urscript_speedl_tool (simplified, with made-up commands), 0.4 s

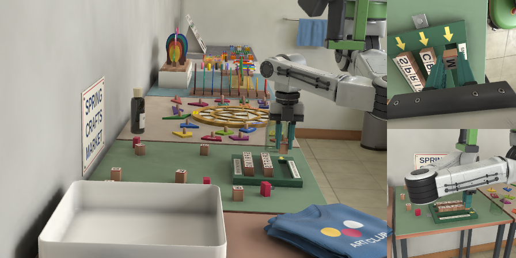R 274 436 1645, 0 100 0, 100 0 -5, 24. Base. Camera 508, 1 24 97, 100 -3 0

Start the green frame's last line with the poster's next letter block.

speedl(in_tool([0.000, -0.001, 0.011, 0.00, 0.00, 0.00]), a=5)
rq_move(255)
set_base([0.000, 0.000, 0.000])
